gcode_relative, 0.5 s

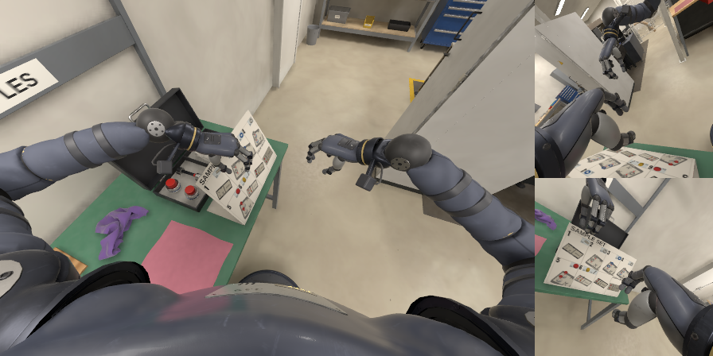R 461 -114 1201, 16 20 -97, 59 76 26, 39, tips 15 20 124, 23 74 125, 6 74 125, -10 40 66, -21 39 59. L 422 125 1203, 5 -25 -97, -21 94 -26, 39, tips 15 -20 124, 23 -74 125, 6 -74 125, -10 -40 66, -22 -39 60. Base. Head 6 57. Camera 120 6 1636, 54 5 -84, 10 -100 0

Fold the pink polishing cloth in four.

T1 G91 G1 X0.0 Y0.8 Z0.1 A0.0 B0.0 C0.3 S39.2
T2 G91 G1 X0.0 Y0.0 Z0.0 A0.0 B0.0 C0.0 S38.8
M100 (base) 9.8 1.4 15.8
